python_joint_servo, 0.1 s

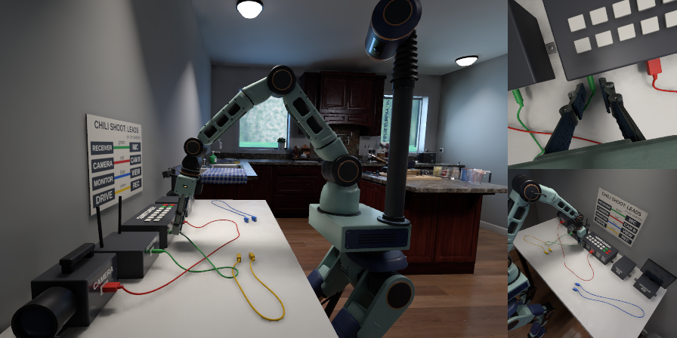R joints 0 33 -6 101 7 33 -7, 590 -49 66, 22 -1 -97, -6 -100 0, 30. Torso joints 317. Base. Camera 446 819 352, -13 -99 -10, -99 13 2
arm.servo_j([0.008, 0.570, -0.108, 1.770, 0.119, 0.580, -0.124])
arm.gripper.move(0.030)
torso.move(0.317)
base.move(0.000, 0.000, 0.000)

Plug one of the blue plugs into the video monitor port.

arm.servo_j([-0.001, 0.473, -0.118, 1.828, 0.106, 0.619, -0.118])
